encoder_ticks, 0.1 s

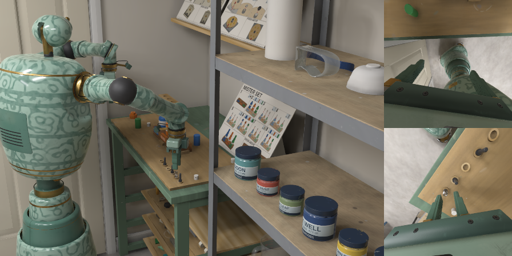R joints 72 127 -95 124 -109 70 49, 168 -548 68, 2 2 -100, 95 30 2, 28. L joints 107 -4 -81 99 141 -119 95, 326 -94 231, 0 0 -100, -76 -64 0, 110. Torso joints 320. Base. Camera -1301 -1531 873, 80 49 -35, 53 -85 0
2866,3498,970,3460,810,2843,2604,28,3264,1999,1123,3179,3647,699,3131,110,320,0,0,2048

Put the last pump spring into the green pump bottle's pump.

2867,3493,948,3452,804,2824,2607,28,3263,1999,1122,3179,3647,699,3131,110,320,0,0,2048
